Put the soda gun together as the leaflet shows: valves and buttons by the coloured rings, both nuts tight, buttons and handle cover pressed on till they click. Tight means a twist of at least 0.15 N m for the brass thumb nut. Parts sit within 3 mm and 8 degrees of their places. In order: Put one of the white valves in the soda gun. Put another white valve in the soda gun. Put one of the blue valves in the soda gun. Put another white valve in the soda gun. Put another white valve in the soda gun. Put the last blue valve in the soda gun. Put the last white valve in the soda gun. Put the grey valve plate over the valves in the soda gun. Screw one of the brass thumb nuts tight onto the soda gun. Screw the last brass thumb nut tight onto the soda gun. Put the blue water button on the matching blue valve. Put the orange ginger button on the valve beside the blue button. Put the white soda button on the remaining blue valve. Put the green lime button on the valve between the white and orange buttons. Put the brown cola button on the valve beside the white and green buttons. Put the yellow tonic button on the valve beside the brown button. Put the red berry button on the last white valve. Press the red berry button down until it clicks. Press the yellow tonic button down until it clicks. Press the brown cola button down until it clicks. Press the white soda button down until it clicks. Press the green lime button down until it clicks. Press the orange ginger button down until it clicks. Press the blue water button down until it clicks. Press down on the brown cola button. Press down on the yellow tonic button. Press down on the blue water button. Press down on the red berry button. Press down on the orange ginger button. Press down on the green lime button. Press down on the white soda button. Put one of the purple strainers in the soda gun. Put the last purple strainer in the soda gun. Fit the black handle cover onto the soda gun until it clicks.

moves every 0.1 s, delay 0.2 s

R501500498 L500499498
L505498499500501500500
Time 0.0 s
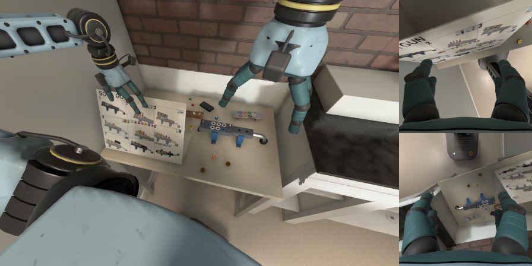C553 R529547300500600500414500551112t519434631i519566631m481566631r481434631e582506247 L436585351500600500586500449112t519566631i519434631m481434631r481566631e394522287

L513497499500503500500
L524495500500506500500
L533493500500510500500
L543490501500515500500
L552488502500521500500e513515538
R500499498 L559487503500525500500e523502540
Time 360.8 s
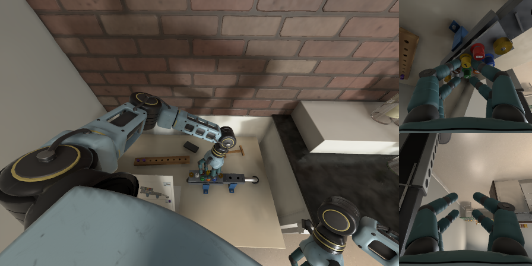C553 R575639227486576437597500478026t518479631i519521631m481520631r481479631e618571200 L508661313468591473565500424015t519516631i519484631m481483631r481515631e457577329

Li500499500m500504501r500495500
Lm500504500r500495500
Lm500506500r500495500
Lm500506500
Lm500505500
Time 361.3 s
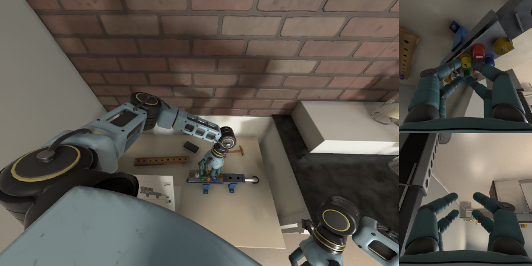C553 R575639227486576437597500478026t518479631i519521631m481520631r481479631e618571200 L508661313468591473565500424016t519517631i519485631m481489631r481508631e457577329

Lt500495498i500507498m500505497r500494497
Lt500489496i500516494m500513493r500485492
Lt500485494i500523490m500521488r500478487
Lt500485494i500522489m500521488r500478487
Li500522489
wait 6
L499498499
L499497499
hold
L499497500
hold
hold
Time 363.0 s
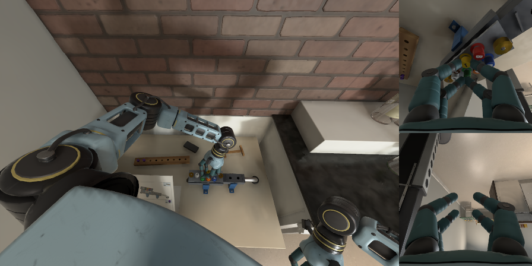C553 R575639227486576437597500478026t518479631i519521631m481520631r481479631e618570199 L508661313468591473564500424011t519514630i519487631m481494631r481504631e457577329

L499497499t500493497i500511495m500511494r500489494
Lt500499500i500499500m500499500r500499500
Lt500502500i500498500m500498500r500502500
L499497500t500504500i500496500m500496500r500504500
Lt500508500i500493500m500488500r500514500
Lt500508500r500514500
Lt500502500i500496500
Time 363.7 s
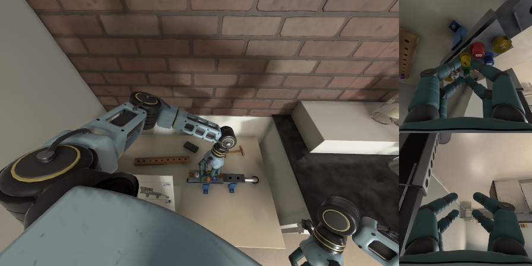C553 R575639227486576437597500478026t518479631i519521631m481520631r481479631e618570199 L508660313468591473564500424016t519517631i519484631m481491631r481506631e457577329

Li500499500r500506500
hold
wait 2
L499499499
L499495499
L499487499
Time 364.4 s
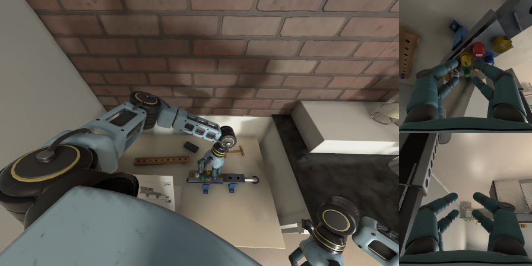C553 R575639227486576437597500478026t518479631i519521631m481520631r481479631e618571200 L508660313468591473565500424026t519521631i519479631m481480631r481521631e457577330

L504483494
L512485485499500500500
L517491478
L519498476
L515502481
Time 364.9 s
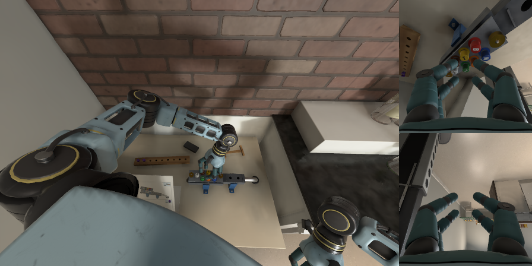C553 R575639227486576437597500478026t518479631i519521631m481520631r481479631e618571200 L509656312468591473564500424026t519521631i519479631m481480631r481521631e457575330

L509502488
hold
hold
hold
hold
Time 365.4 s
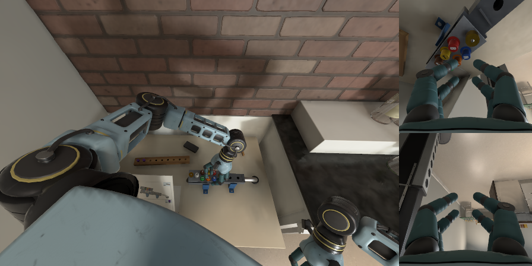C553 R574639227486576437597500478026t518479631i519521631m481520631r481479631e618571200 L515656305468590472564500424026t519521631i519479631m481480631r481521631e462577329

hold
L498507499
L498513499
L497516499
L498514500
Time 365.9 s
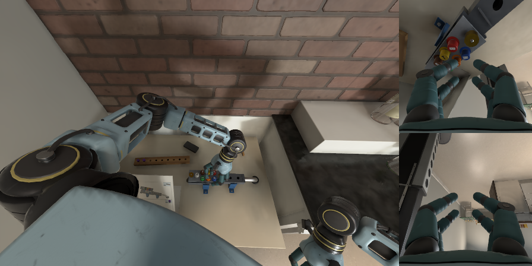C553 R575639227486576437597500478026t518479631i519521631m481520631r481479631e618571200 L515657305468591472565500424026t519521631i519479631m481480631r481521631e462577329

L498509500
hold
hold
hold
hold
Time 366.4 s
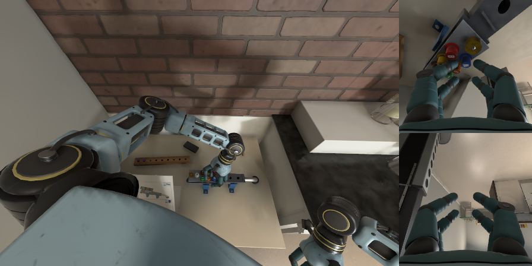C553 R575639227486576437597500478026t518479631i519521631m481520631r481479631e618571200 L515661305468590472564500424025t519521631i519480631m481480631r481521631e463579328

Lt500496501i500505500m500505500r500495500
hold
Lt500496500i500505500m500505500r500495500
Lt500494500i500505500m500505500r500495500
Lt500494500i500505500m500505500r500495500
Lt500499500i500505500m500505500r500495500
Lt500501499i500500499m500505500r500495500
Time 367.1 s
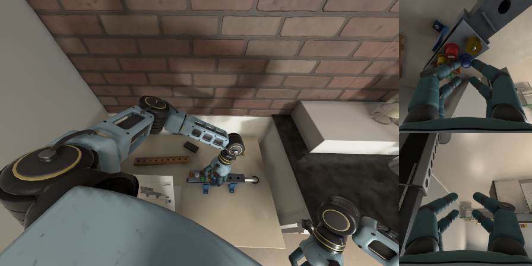C553 R575639227486576437597500478026t518479631i519521631m481520631r481479631e618571200 L515661305468591472565500424017t519517631i519484631m481484631r481516631e463579328

Li500500499m500505500r500495500
Lm500505500r500495500
Lm500505500r500495500
Lt500494498i500508497m500507497r500493497
Lt500488496i500517493m500514492r500486492
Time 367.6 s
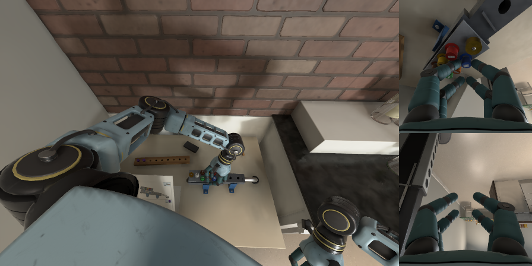C553 R575639227486576437597500478026t518479631i519521631m481520631r481479631e618571200 L515661305468591472565500424016t519517631i519485631m481492631r481508631e463579328

Lt500484493i500523489m500520487r500480487
Lt500486494
Lt500486494m500519489r500481489
Li500522489
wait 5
L499498500
L499497500
hold
L499497500
hold
L499497499
hold
hold
Lt500489496i500517492m500515492r500485492
Lt500496499i500506498m500505498r500495498
L499497500t500501500i500499500m500499500r500501500
Lt500503500i500497500m500497500r500503500
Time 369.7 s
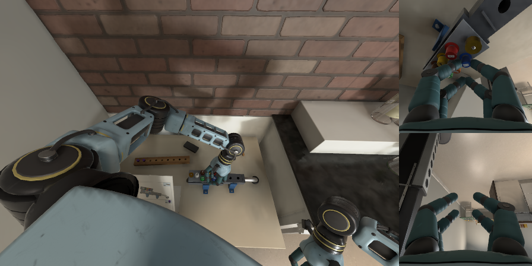C553 R574639227486576437597500478026t518479631i519521631m481520631r481479631e618570199 L514661305468590472564500424011t519515630i519487631m481495630r481505630e463579327

Lt500505500i500495500m500495500r500505500
Lt500508500i500493500m500488500r500512500
Lt500504500i500495500m500488501
Lt499500500r500509501
hold
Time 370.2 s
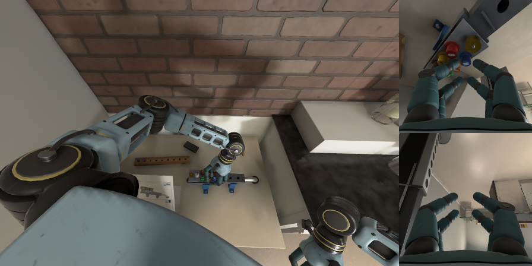C553 R575639227486576437597500478026t518479631i519521631m481520631r481479631e618571200 L515660305468591472565500424025t519522631i519481631m481487630r481514630e463579328

L499499499
hold
Lm500499500r500501500
L499498499
L499492499500499500500
L499486499500496500500
L500485500500488500500
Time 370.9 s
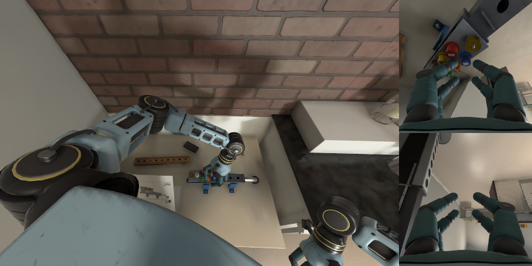C553 R575639227486576437597500478026t518479631i519521631m481520631r481479631e618571200 L515660305468591472565500424025t518520631i519479631m481480631r481520631e463579328

L500487501500477500500
L501491503500466500500
L502495504500457500500e475498503
L503497505500450500500
L504499506500445500500
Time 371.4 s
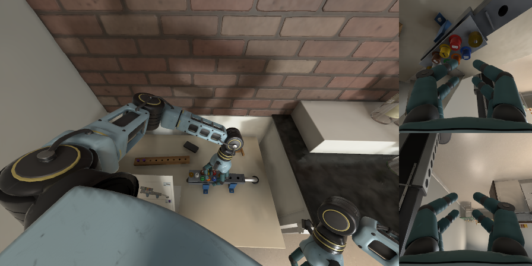C553 R575639227486576437597500478026t518479631i519521631m481520631r481479631e618571200 L515656305472591468575500434025t518520631i519479631m481479631r481521631e458577329

L505499507500442500500
L505500508500441500500
L505500509500443500500
L504501509500447500500
L503501509500453500500
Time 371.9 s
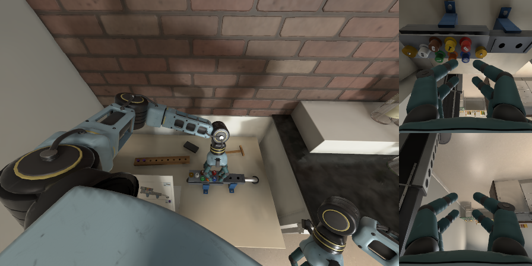C553 R575639227486576437597500478026t518479631i519521631m481520631r481479631e618571200 L518655308502591458600500504025t518520631i519479631m481479631r481521631e446577329

L502501508500460500500
L502501507500469500500
L501501506500477499500
L501501503500486499500
L500500502
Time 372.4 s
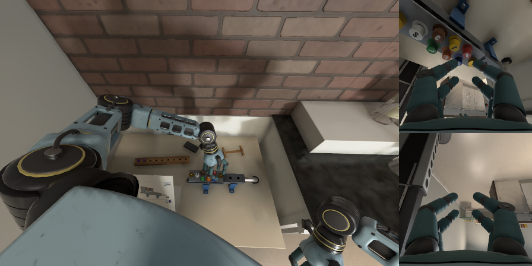C553 R575639227486576437597500478026t518479631i519521631m481520631r481479631e618571200 L520656311525591467579500562025t518520631i519479631m481479631r481521631e435577328

hold
hold
hold
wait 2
L499506499
L499512499
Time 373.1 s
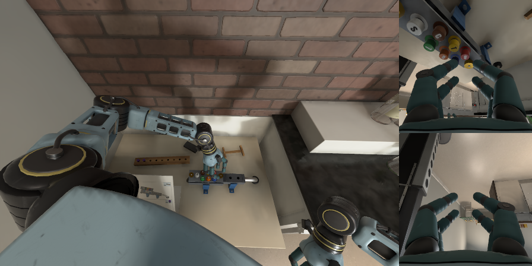C553 R575639227486576437597500478026t518479631i519521631m481520631r481479631e618571200 L521656313530591470571500571025t518520631i519479631m481479631r481521631e433577327

L499516499
L499514499
L499509499
L499505499500500500500
hold
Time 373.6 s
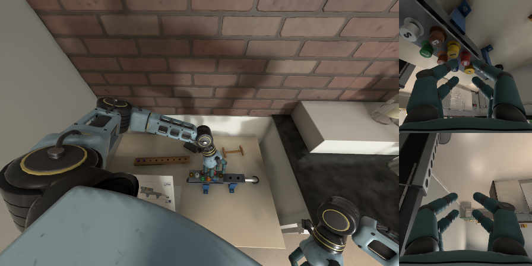C553 R575639227486576437597500478026t518479631i519521631m481520631r481479631e618571200 L521660313530591470571500571025t518520631i519479631m481479631r481521631e434579327

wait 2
L499499499
Lt500496500i500505500m500505500r500495500
hold
Lt500496500m500505500r500495500
Lt500496500i500505500m500505500r500495500
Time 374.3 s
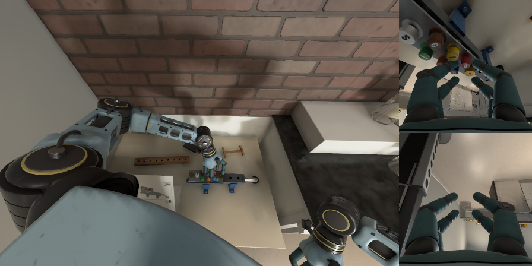C553 R575639227486576437597500478026t518479631i519521631m481520631r481479631e618571200 L521661312530591470571500571021t518519631i519481631m481481631r481519631e435580326

Lt500496500i500505500m500505500r500495500
Lt500498500i500502500m500505500r500495500
Lt500501500i500499500m500505500r500495500
Lm500505500r500495500
Lm500505500r500495500
